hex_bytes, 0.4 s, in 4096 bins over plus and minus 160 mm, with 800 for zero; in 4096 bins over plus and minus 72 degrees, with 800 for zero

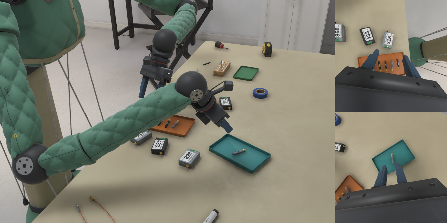R 151 633 920, 52 82 24, 42 0 -91, 24. L -97 630 1114, -32 88 -34, -74 0 68, 66. Camera 767, -3 53 85, 100 5 0

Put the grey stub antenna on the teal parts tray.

done
